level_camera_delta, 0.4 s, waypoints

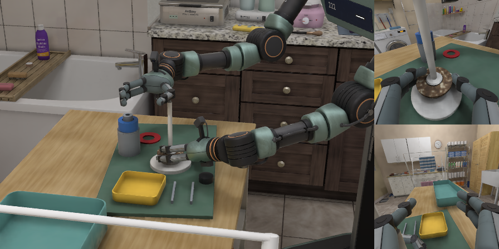R -112 551 1337, -28 4 -96, -96 3 28, 80, tips 0 -49 146, 12 48 147, -12 48 147. L -38 705 1359, -70 34 63, 70 15 70, 54, tips 0 36 145, 12 -26 145, -12 -44 147. Base. Camera 757, 0 42 91, 100 0 0

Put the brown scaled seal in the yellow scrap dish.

R500510500500500504499t500501500i500501500m500500500 L498490500500500500483t500484496i500504500m500520498 B500500500
